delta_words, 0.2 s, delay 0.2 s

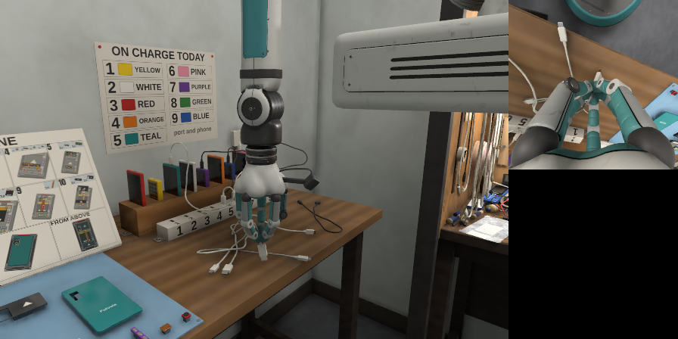R 12 284 635, 0 100 0, -96 0 -27, 4, tips 0 -8 145, 7 0 145, 5 10 146, -6 10 147, -8 -1 146. Base. Camera 354, 0 23 97, 100 1 0

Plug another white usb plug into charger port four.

R right 0 tipaway 0 close 4t500517489i506496501m493488492r507488492l513503492 B500500500
